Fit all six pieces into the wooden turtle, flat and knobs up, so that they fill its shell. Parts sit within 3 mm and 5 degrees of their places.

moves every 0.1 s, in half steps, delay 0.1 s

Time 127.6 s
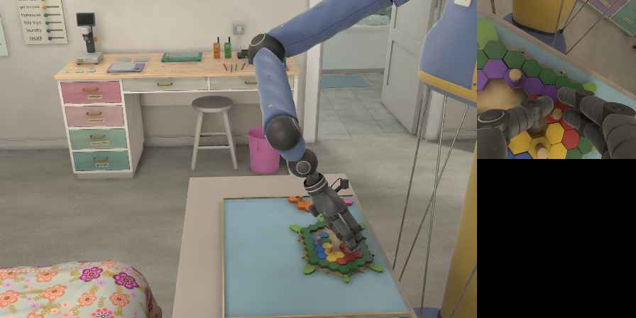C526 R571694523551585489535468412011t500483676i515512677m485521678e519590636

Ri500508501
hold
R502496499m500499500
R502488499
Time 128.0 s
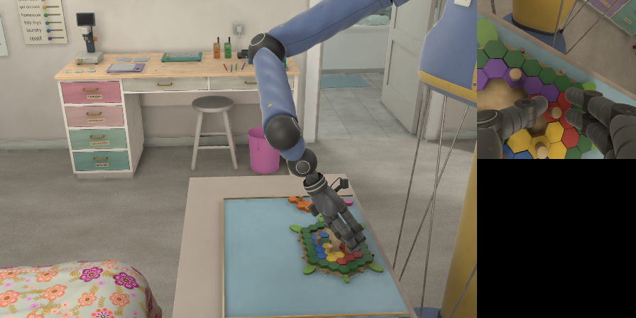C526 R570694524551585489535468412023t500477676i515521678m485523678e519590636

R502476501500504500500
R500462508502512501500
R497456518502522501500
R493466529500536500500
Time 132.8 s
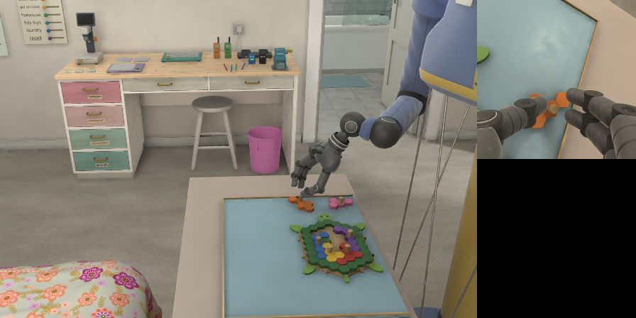C526 R546690593447584508468471590023t500477676i515521678m485522678e656646670

hold
R501498496
hold
hold
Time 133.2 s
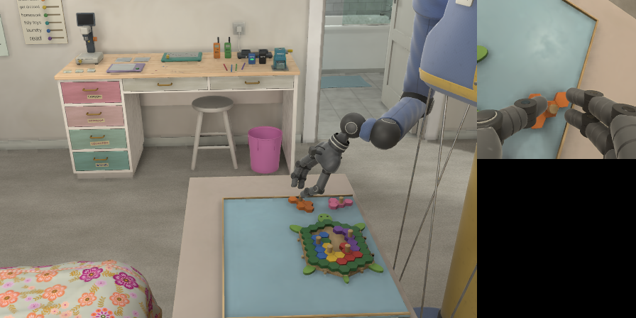C526 R546691593447584508468471590023t500477676i515521678m485522678e656646669

R501496496
R501496496
R501496496
hold
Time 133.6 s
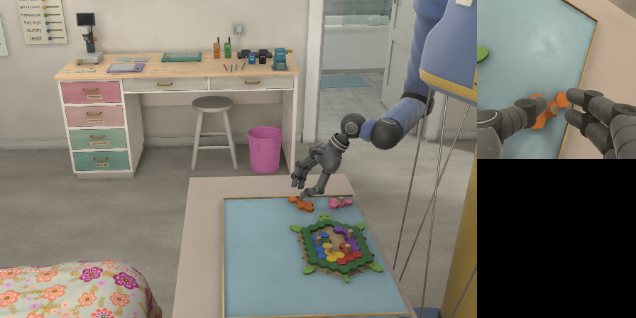C526 R546691592447584508468471590023t500477676i515521678m485522678e656646668

hold
hold
R500502500e507494511
R499510504e515490513
R499516504e520488518
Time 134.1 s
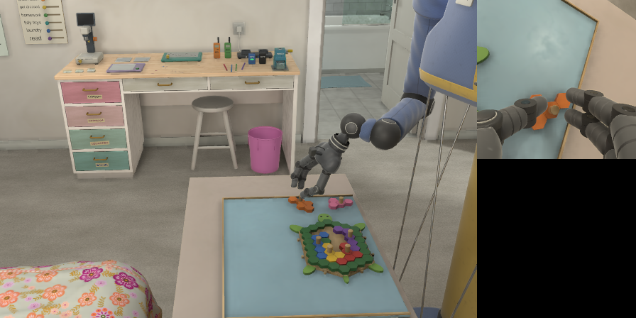C526 R545692593447584509469471590023t500477676i515521678m485522678e658646668

R499520502t500503500i500496500m500496500e519486520
R500516500t500504500m500495500
R501512498t500504500i500496500
R502506499t500504500i500496500m500495500
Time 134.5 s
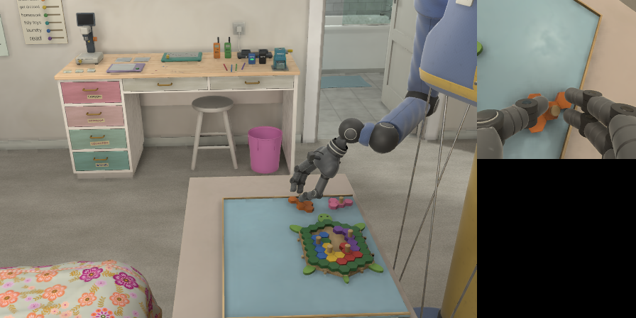C526 R545696593447584509469471590016t500480676i515518678m485518678e661644670

R502504499t500504500i500496500m500495500
Rt500504500i500495500m500495500
R503500497t500504500i500495500m500495500
Rt500499500i500495500m500500499
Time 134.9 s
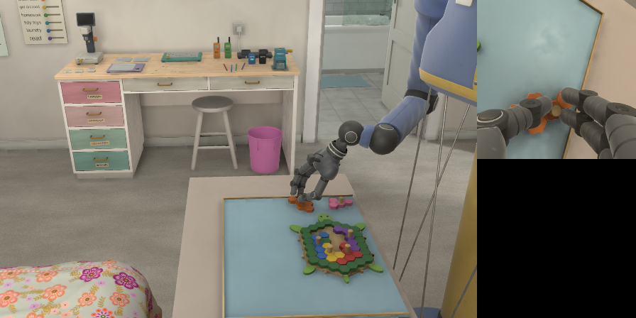C526 R545697593447584509468471590008t500484676i515514678m485515679e661644672

Ri500495500m500500499
R501496498i500495500
Rt500504499i500499499m500496499
Rt500507498i500499498m500494498
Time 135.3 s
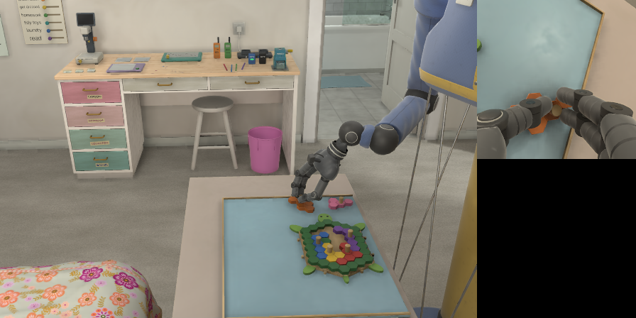C526 R545697593447584508468471590007t500483676i515508678m485515678e661644672

Ri500500499m500495499
R502494499t500502499i500502500m500496499
R503476497e521508477
R502456494500498500500t500501500e546520443
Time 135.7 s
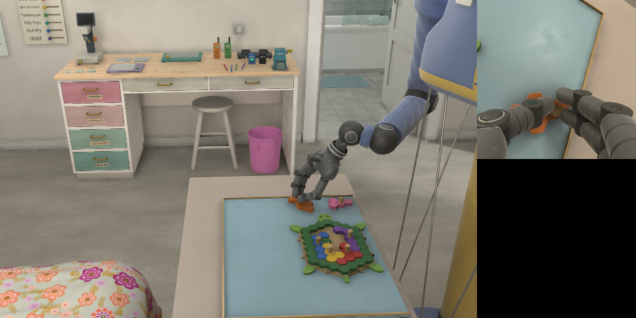C526 R545695593446584508468471590005t500485676i515509677m485515678e662644670

R504436487500490500500e571524415
R508424481500484500500t500503499i500499500m500495499e582522401
R509438478499478502500t500505499e554504458
R507466475501474502500t500505498e513478546
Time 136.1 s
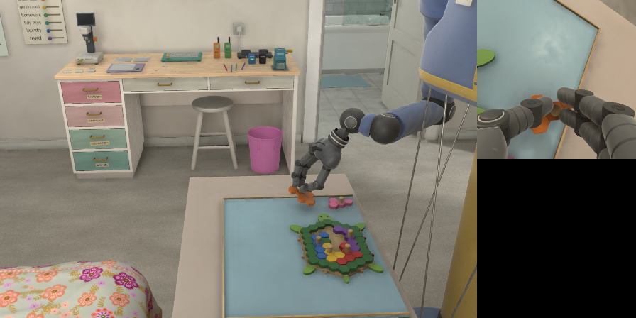C526 R546683590446584503461472588005t500484676i515509677m485514679e676648653

R507484475502472501500t500505498i500498500m500494498e484460610
R511488472498472499500e473444634
R513492470498474499500m500493497e463438639
R513494470498474499500i500499499e457436629
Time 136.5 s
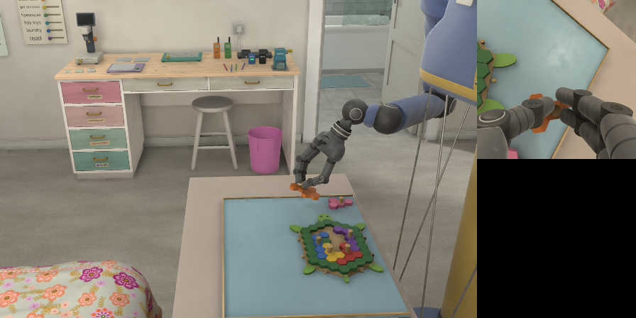C526 R547681586447584493445471578003t500486676i515507677m485515679e671640675

R514494469498476499500e457438610
R517496470498476499500e458444592
R517498470498478499500t500503499e454452576
R518502468496474499500m500499500e432452574
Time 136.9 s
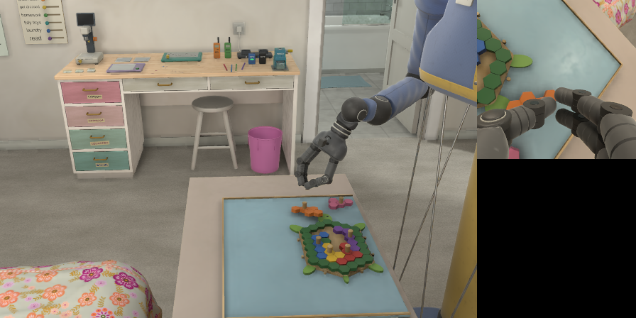C526 R548680580449584484431471567000t500489674i515506676m485508676e661630693

R517502465496470499500t500500502i500500502m500499502e415454568
R519504466499466498500t500500502e410462557
R520504462499462498500t500501502m500498501
R520504454497452497500t500500501m500499500
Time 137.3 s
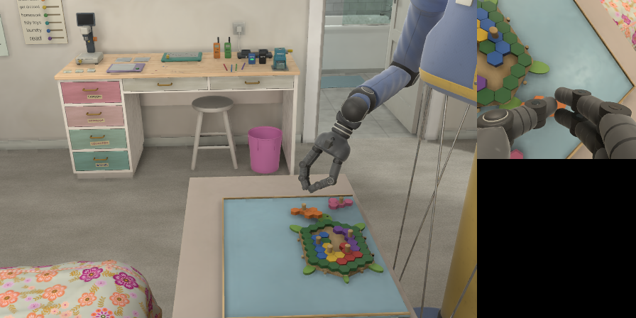C526 R550679574453584474420471553000t500490676i515507678m485508678e646625702

R521504450497446495500t500504499i500497499m500497499
R515504469499464496500t500506497i500495498m500495498
R507504492499486496500
Rt500503499i500498499m500497499
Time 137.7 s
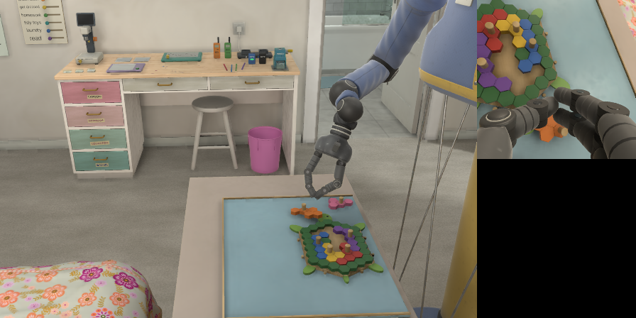C526 R553680566463585462408472529000t500492676i515505677m485505677e631622705

R504498499t500501500i500499500m500499500
hold
Ri500499500
Rt500501500i500499500m500499500
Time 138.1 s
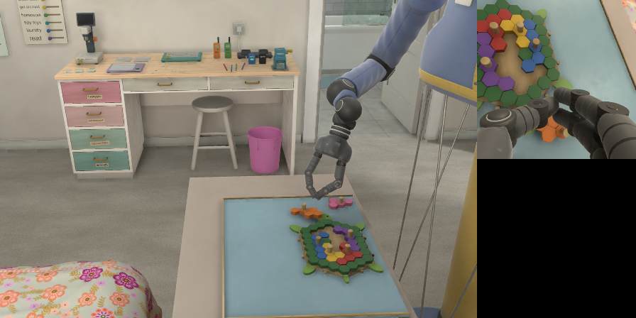C526 R553680566464585461408473528000t500492676i515505678m485506678e629621705

R502498499
hold
Ri500500499m500500499
hold
hold
Rt500502499i500499500m500499500
hold
Rm500498500
hold
Rm500499500
Rt500501500
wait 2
Rt500501500
hold
Ri500499500
Ri500500499m500500499
Rt500500499i500500499
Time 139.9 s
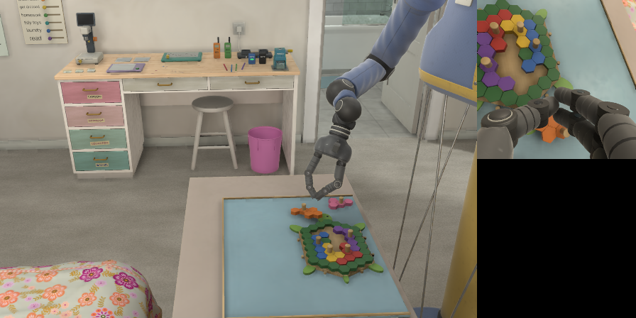C526 R553680566464585461408474528000t500492676i515506677m485506678e629621705

hold
Rt500502499i500498500m500498500
Rt500503499i500497500m500497500
Rt500505498i500496499m500496499e488486513
Rt500501500i500499500m500499500e468474522
Re454464528
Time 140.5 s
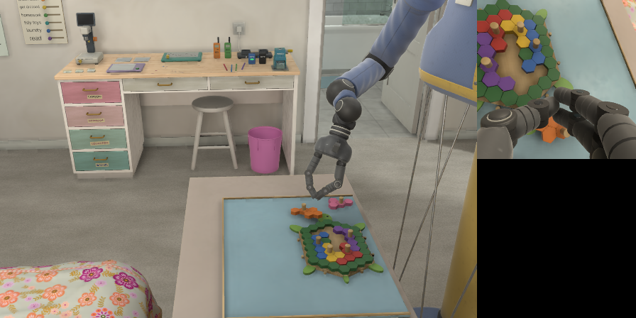C526 R553680566464585461408474528000t500492676i515505678m485505678e626619707

Re448462528
Rt500501500i500500499m500500499e448462526
Re449462524
Re451460523
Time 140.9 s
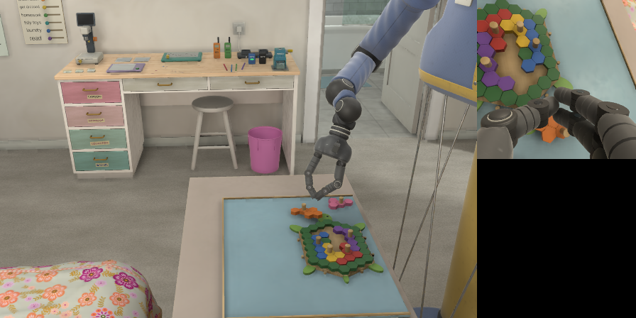C526 R553680566464585461408473528000t500492677i515506678m485506678e616613711

Rt500501499i500499500m500499500e452462521
Re453462519
Re453464517
Re454462515
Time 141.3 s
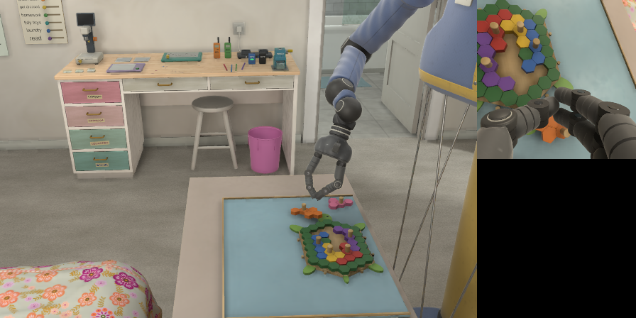C526 R553680566464585461408473528000t500492676i515506678m485506678e606607714

Re456464514
Re457464512
Re457466510
R502498501e460466509
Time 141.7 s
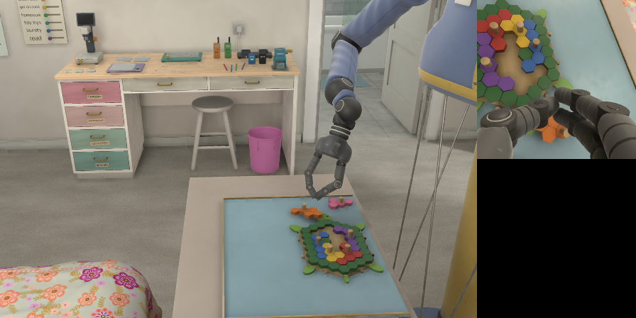C526 R553680566464585461408473528000t500492676i515506678m485506678e597601715

Re460468507
Re460468507
Re463468506
Re465468504
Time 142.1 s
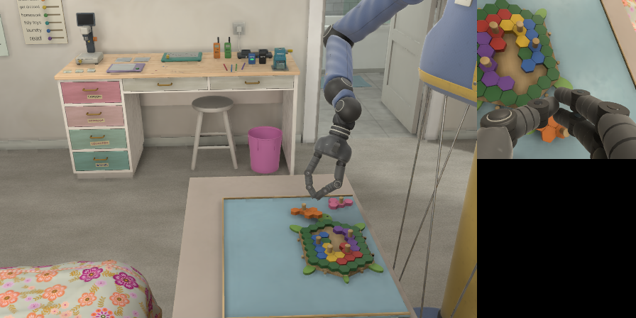C526 R553680566464585461408473528000t500492676i515506678m485506678e589596716

Re465470504
Re466472502
Re466472502
Re468470501
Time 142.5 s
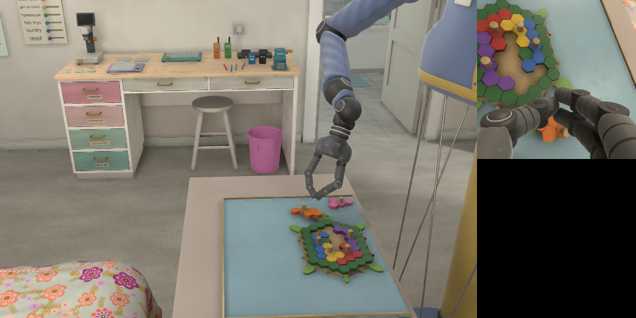C526 R553680566464585461408474528000t500492676i515506678m485506678e582591715

Re468472501
Re471474500
Re471474500
Re471474500
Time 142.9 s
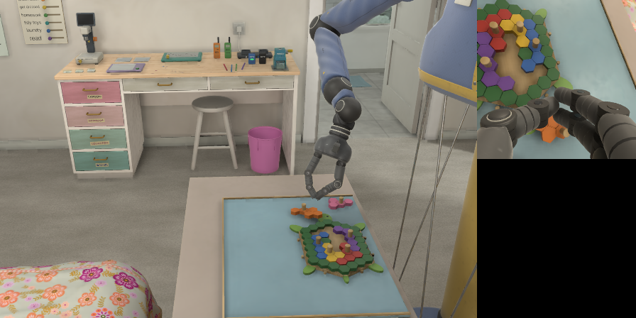C526 R553680566464585461408473528000t500492676i515506678m485506678e576587715

R502498501e471474498
Re473476498
Re473474498
Re474476496
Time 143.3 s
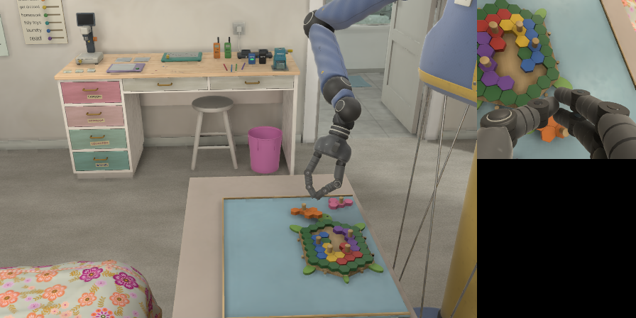C526 R553680566464585461408474528000t500492676i515506678m485506678e570583714

Re474476496
Re475478494
Re478478496
Rt500497500i500503500m500503500
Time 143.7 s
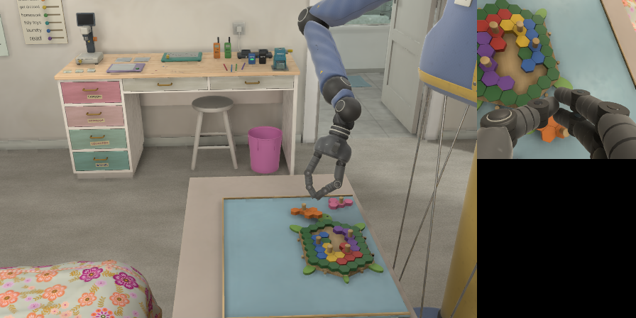C526 R553680566464585461408474528000t500492676i515506678m485506678e565580712

R502496501500502500500t500490500i500510500m500510500
R503496503502512501500t500486500i500515500m500515500
R501494504502522501500t500488500
R498496506502536501500e504526487
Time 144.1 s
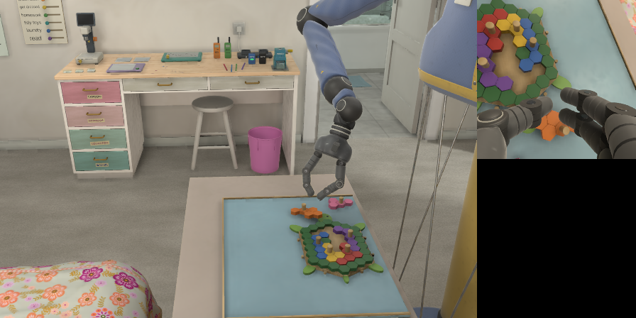C526 R553680567460585466411474538019t500478676i515520678m485520678e565581711

R493496508502548501500
R492498512502558499500e493542469
R492498512502560499500e491548462
R490498512504560499500e487550454
